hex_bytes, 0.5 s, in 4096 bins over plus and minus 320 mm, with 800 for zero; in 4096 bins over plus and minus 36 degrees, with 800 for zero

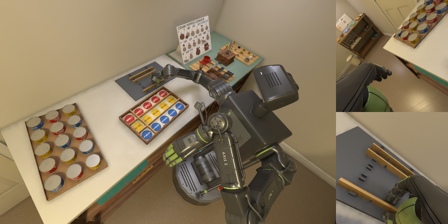R 4 821 864, -2 100 5, -63 -5 77, 17, tips 15 30 124, 24 62 125, 6 63 125, -9 40 66, -21 39 59. L 116 605 252, 0 100 0, 93 0 37, 96, tips 15 12 123, 21 -106 124, 4 -106 125, -13 -107 122, -28 -104 102. Base. Camera 851, 9 80 60, 99 -12 0

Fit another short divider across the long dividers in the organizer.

800800817800800800F7B8018218008017CE8018007D7801800800800800800800800800800800800800000800800800800800800800800800800800800800800800800800800
